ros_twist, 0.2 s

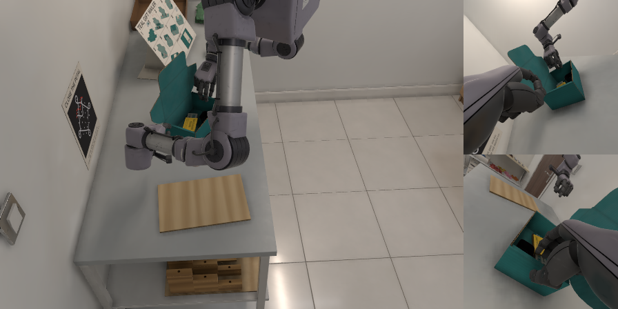R 318 -113 89, 0 21 -98, 0 98 21, 31, tips 15 24 124, 23 70 125, 5 69 125, -11 40 66, -27 38 59. L 292 244 146, 16 -43 -89, -30 84 -46, 0, tips 32 -78 95, 26 -110 121, 5 -40 64, -11 -37 58, -27 -36 55. Base. Camera -367 1013 1110, 32 -62 -72, -90 -44 -2

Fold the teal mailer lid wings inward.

right_twist: {linear: {x: 0.001, y: 0.000, z: -0.093}, angular: {x: 0.00, y: 0.00, z: 0.00}}
right_gripper: {position: 0.031}
right_thumb: {thumb_x: 0.000, thumb_y: 0.000, thumb_z: 0.000}
right_index: {index_x: 0.000, index_y: 0.000, index_z: 0.000}
right_middle: {middle_x: 0.000, middle_y: 0.000, middle_z: 0.000}
right_ring: {ring_x: 0.000, ring_y: 0.000, ring_z: 0.000}
right_little: {little_x: 0.000, little_y: 0.000, little_z: 0.000}
left_twist: {linear: {x: 0.000, y: 0.000, z: 0.000}, angular: {x: 0.00, y: 0.00, z: 0.00}}
left_gripper: {position: 0.000}
left_thumb: {thumb_x: 0.000, thumb_y: 0.000, thumb_z: 0.000}
left_index: {index_x: 0.000, index_y: 0.000, index_z: 0.000}
left_middle: {middle_x: 0.000, middle_y: 0.000, middle_z: 0.000}
left_ring: {ring_x: 0.000, ring_y: 0.000, ring_z: 0.000}
left_little: {little_x: 0.000, little_y: 0.000, little_z: 0.000}
cmd_vel: {linear: {x: 0.000, y: 0.000}, angular: {z: 0.00}}
